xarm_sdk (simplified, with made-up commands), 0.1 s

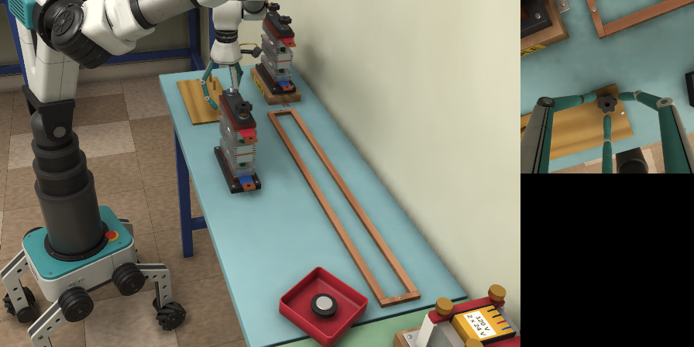R 438 -191 32, 0 0 -100, -93 -36 0, 46, tips 0 -29 200, 25 15 199, -25 15 200. Camera -305 -1292 828, 49 62 -61, 80 -60 4
arm.set_servo_cartesian([438.3, -190.7, 32.3, 179.8, 0.1, -69.2])
arm.set_gripper_position(223)
arm.move_thumb(0.0, -29.2, 199.6)
arm.move_index(25.4, 15.0, 199.1)
arm.move_middle(-25.4, 14.8, 199.6)

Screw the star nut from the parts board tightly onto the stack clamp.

arm.set_servo_cartesian([437.8, -190.4, 24.6, 179.9, 0.1, -69.2])
arm.move_index(25.5, 15.1, 199.1)
arm.move_middle(-25.4, 14.9, 199.5)
